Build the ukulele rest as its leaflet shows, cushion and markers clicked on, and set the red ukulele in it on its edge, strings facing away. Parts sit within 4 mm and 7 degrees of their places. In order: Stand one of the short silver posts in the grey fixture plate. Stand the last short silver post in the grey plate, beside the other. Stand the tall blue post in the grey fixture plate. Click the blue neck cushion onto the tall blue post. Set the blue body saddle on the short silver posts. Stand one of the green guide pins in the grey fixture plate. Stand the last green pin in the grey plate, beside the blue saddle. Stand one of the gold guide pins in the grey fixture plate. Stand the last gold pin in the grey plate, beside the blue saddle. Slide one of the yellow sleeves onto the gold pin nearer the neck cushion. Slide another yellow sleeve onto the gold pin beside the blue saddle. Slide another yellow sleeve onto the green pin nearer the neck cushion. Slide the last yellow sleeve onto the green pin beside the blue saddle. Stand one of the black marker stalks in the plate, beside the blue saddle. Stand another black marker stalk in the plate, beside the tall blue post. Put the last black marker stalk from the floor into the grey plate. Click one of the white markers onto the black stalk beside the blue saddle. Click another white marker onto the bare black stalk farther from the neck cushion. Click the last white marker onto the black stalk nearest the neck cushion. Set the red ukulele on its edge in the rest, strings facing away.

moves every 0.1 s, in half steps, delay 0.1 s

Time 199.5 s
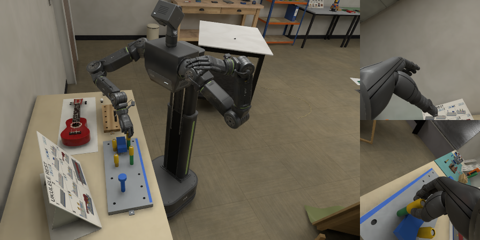C536 R451723520500600501551500414016t513524604i521550605m505553605r491536547l482535542e393670598 L523602479415553503549575545081t513510603i518411604m503410605r489410602l476412586e585668502

hold
Rt501508498i499496499m500496499
R500498502t499500500i501500500m500500501
R500496502t499499500i500501500m500501500
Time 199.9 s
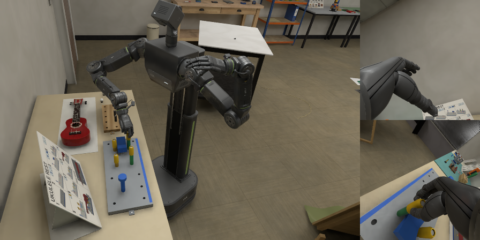C536 R451723520500600501551501414016t514523604i520551605m505553605r491536547l482535542e393670598 L523602479415553503549575545081t513510603i518411604m503410605r489410602l476412586e585668502

Rt499498500i500501500m500502500
R502496502t500498500i500502500m500502499
R502492502t500498500i500503500m500503500
R501476504t500494500i500510500m500507500r500498502l500499503
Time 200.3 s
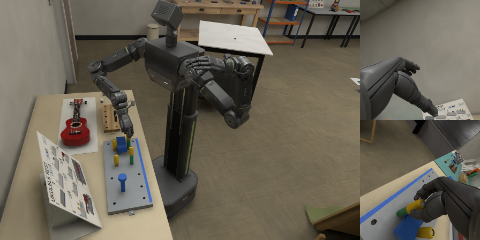C536 R451723520500600501551501414021t513521605i521553605m505556605r491536547l482535542e393670598 L523602479415553503549575545081t513510603i518411604m503410605r489410602l476412586e585668502

R499458504t499496500r500499503l500499502
R494446509r500498505l501498505
R484446517500498500500l500499502
R465456538500496500500r500500502l501498503e473464539
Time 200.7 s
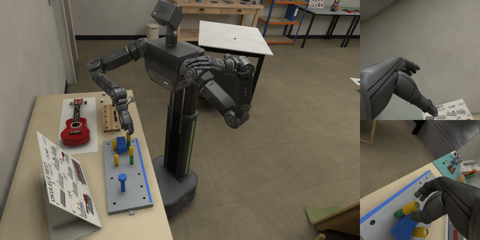C536 R451716521500600501551500414033t513516605i520562605m505562605r491535551l482534546e392668598 L523602479415553503549575545081t513510603i518411604m503410605r489410602l476412586e585668502

R444466560500494500500r500500502l501499502e465460570
R429476583500494500500l501499502
R420484597500492500500
R420492606500492500500r500500502l500500501
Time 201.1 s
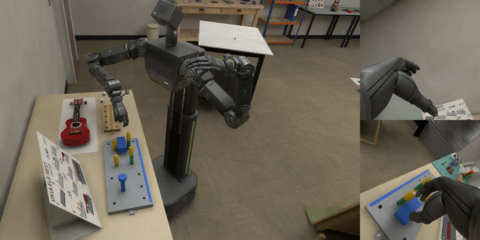C536 R441710531500600500554500416033t512516605i520562605m505562605r491534553l482532548e386661609 L523602479415553503549575545081t513510603i518411604m503410605r489410602l476412586e585668502

R422496608500492500500
R427500611502492500500
R431502614502492500500l500501501
R436506617502490498500
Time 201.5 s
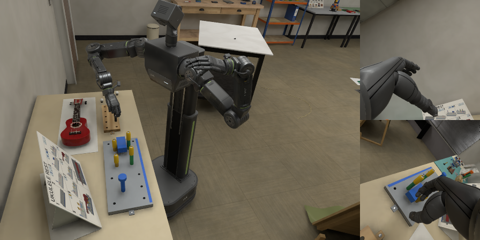C536 R427709550500600500558500418033t512516605i520562605m505562605r491534555l482532549e383656633 L523602479415553503549575545081t513510603i518411604m503410605r489410602l476412586e585668502

R442510620502490498500
R447512624502490500500
R451514624502492500500
R457516626500492500500
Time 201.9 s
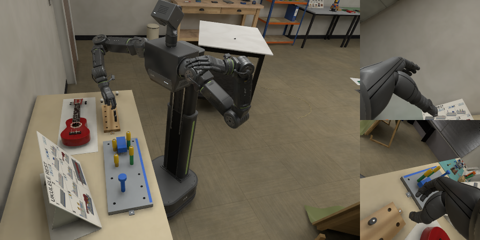C536 R417711571500600500562500422033t512516605i520562605m505562605r491534555l482533550e388650656 L523602479415553503549575545081t513510603i518411604m503410605r489410602l476412586e585668502

R463520627500492498500
R467522628502492500500
R472526629502492500500
R479530628502492500500e563460569
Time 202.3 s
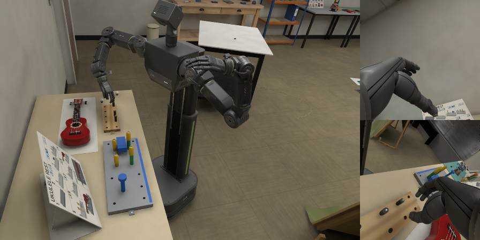C536 R410714592500600499566500425033t512516605i520562605m505562605r491534555l482533550e399643674 L523602480415553503549575545081t513510603i518411604m503410605r489410602l476412586e585668502

R483534629502492498500e563468558
R488540624502492500500e555470547
R491546617502492500500e544474534
R496550597502492500500e526482520
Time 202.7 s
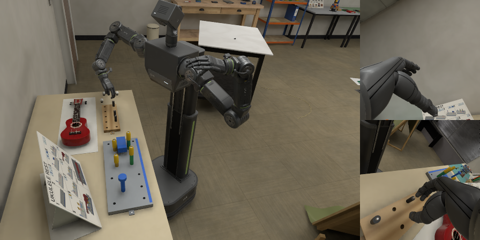C536 R407720614500600500569500428033t512516605i520562605m505562605r491534555l482533550e410636685 L523602480415553503549575545081t513510603i518411604m503410605r489410602l476412586e585668502

R498550575e512494509
R500546549e500502500
R500538529e495508497
R499522512
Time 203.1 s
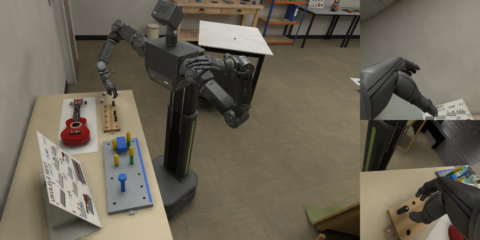C536 R406729626500600500571500430033t512516605i520562605m505562605r491534555l482533550e413634687 L523602480415553503549575545081t513510603i518411604m503410605r489410602l476412586e585668502

R501510504
hold
hold
hold
hold
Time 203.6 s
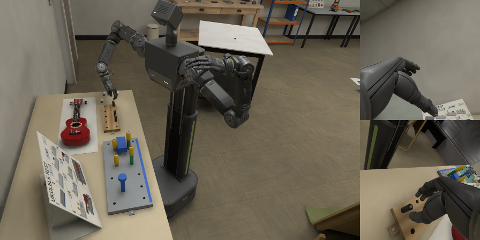C536 R406731627500600500571500430033t512516605i520562605m505562605r491534555l482533550e412635687 L523602480415553503549575545081t513510603i518411604m503410605r489410602l476412586e585668502

hold
R500500498
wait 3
R504516499t500502500i499498500m500498500
R504536499498500500500t500506499i499497499m500497499
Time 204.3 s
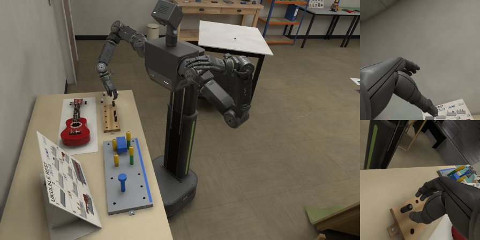C536 R406731627500600500571500430033t512516605i520562605m505562605r491534555l482533550e412635687 L523602480415553503549575545081t513510603i518411604m503410605r489410602l476412586e585668502

R504552499t500502500i500498500m500498500
R502556500t501506499i500497500m500497500
R500550500t500499500i500500501m500500501
R500538502
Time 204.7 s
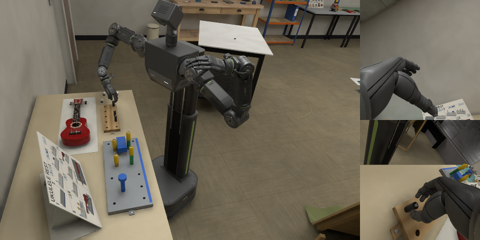C536 R407739627500600500571499430027t513520604i520560605m505560605r491534555l482533550e408639684 L523602480415553503549575545081t513510603i518411604m503410605r489410602l476412586e585668502

Rm500501500
R502508500
hold
hold
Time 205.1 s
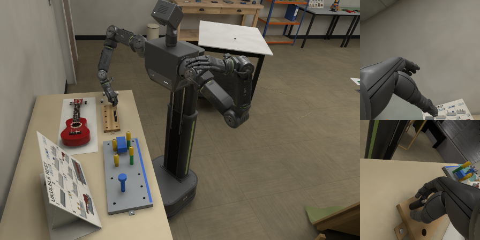C536 R407744627500600500571500430028t513519604i520560606m505560605r491534555l482533550e405641681 L523602480415553503549575545081t513510603i518411604m503410605r489410602l476412586e585668502

hold
Rt500504500i500494499m500495500
hold
Rt500504500i500494500m500495500
Rt500504500i500496500m500495500
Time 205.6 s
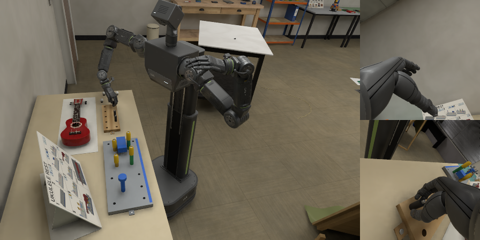C536 R407744626500600500571500430021t513522604i520555605m505556605r491534555l482533550e405641681 L523602480415553503549575545081t513510603i518411604m503410605r489410602l476412586e585668502

Ri500496500m500495500
Rt500503500i500495500m500495500
Rt500503500i500495500m500495500
Rt500504500i500495500m500495500
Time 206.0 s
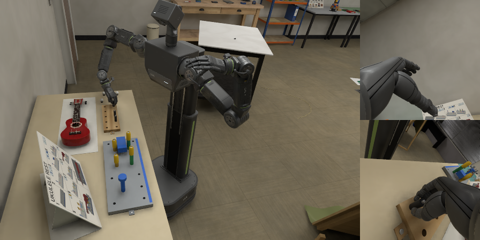C536 R407744626500600500571500430013t513525604i520550605m505550605r491534555l482533550e405641681 L523602480415553503549575545081t513510603i518411604m503410605r489410602l476412586e585668502

Rt500499500i500500499m500495500
Rt500503499i500498499m500499499
Rt501509497i499495498m500497497r500500499l501500499
Rt501513496m500497497r500500498l501500498
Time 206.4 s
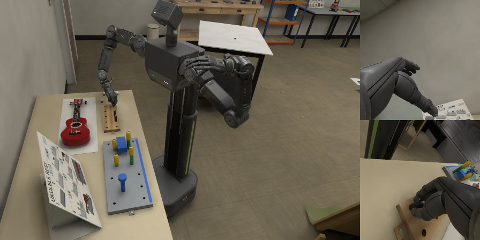C536 R407744626500600500571500430011t513525604i520549605m505548606r491534555l482533550e405641681 L523602480415553503549575545081t513510603i518411604m503410605r489410602l476412586e585668502

R502488502t501511497m500496498
R502468502i499495498r500500498l501500498
R501448496i499494498m500495498r500500498l500500498
R501436484t501510497r500500498
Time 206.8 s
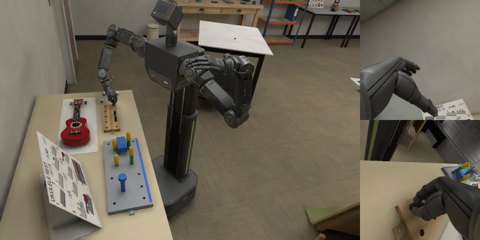C536 R407741627500600500571500430009t513527604i520549605m505548605r491534553l483533548e406640682 L523602480415553503549575545081t513510603i518411604m503410605r489410602l476412586e585668502

R502436460500502500500t501512497i498493498r500500498l500500498
R505440429500504500500t502513496m499494498r500500498
R510448404500506498500t502514495i498492497m499494497r500500498l500501498
R514456386500508500500r500500498
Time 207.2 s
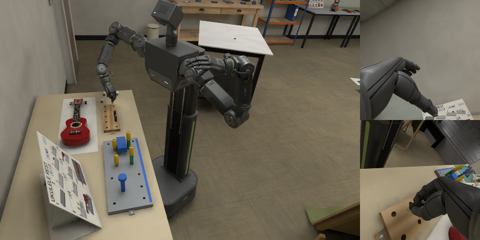C536 R407730618500600500570500429009t513527604i520549606m505548605r491534551l482533546e409637684 L523602480415553503549575545081t513510603i518411604m503410605r489410602l476412586e585668502

R522466380500508500500t502514496m500494497r500501498l500501498
R526472379498510500500r500501498
R534476378498510500500
R540478380498510500500
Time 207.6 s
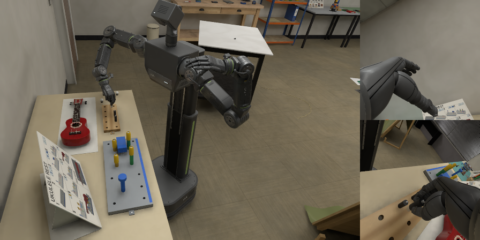C536 R411724597500600501567500425008t513527604i520548605m505548605r492535548l482534544e401642677 L523602479415553503549575545081t513510603i518411604m503410605r489410602l476412586e585668502

R548482381498510500500
R553486385498510500500e447540405
R559488388498510500500t502514495r500501499l500501499e451538395
R564492391498510500500e459542387
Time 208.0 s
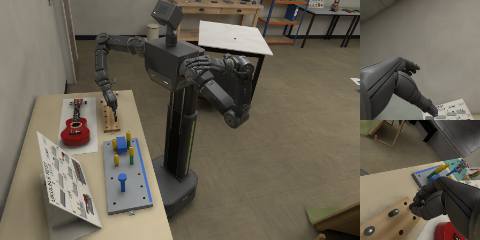C536 R419721576500600501562500422008t513527604i520548605m505548605r492535548l482534543e392650663 L523602479416553503549575545081t513510603i518411604m503410605r489410602l476412586e585668502

R572494395498510500500e468546383
R579498398498510500500
R584500401498510502500
R588504406498510502500
